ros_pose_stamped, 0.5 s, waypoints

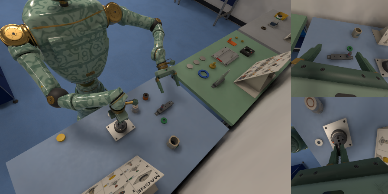R 536 -34 124, 0 0 -100, 100 -7 0, 8. L 554 321 160, 82 -12 -57, -15 -99 0, 110. Base. Camera 846 -204 855, -38 42 -82, 63 77 10
right_pose: {position: {x: 0.5359, y: -0.0339, z: 0.1239}, orientation: {x: -0.733, y: -0.680, z: -0.003, w: 0.001}}
right_gripper: {position: 0.0079}
left_pose: {position: {x: 0.5536, y: 0.3211, z: 0.1599}, orientation: {x: 0.882, y: -0.067, z: 0.465, w: 0.034}}
left_gripper: {position: 0.1097}
base: {forward: 0.0000, left: 0.0000, turn_left: 0.000}

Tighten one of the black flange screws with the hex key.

right_pose: {position: {x: 0.5402, y: -0.0349, z: 0.1239}, orientation: {x: -0.847, y: -0.531, z: -0.002, w: 0.000}}
right_gripper: {position: 0.0005}
left_pose: {position: {x: 0.5543, y: 0.3203, z: 0.1607}, orientation: {x: 0.882, y: -0.067, z: 0.465, w: 0.034}}
base: {forward: 0.0000, left: -0.0001, turn_left: 0.000}
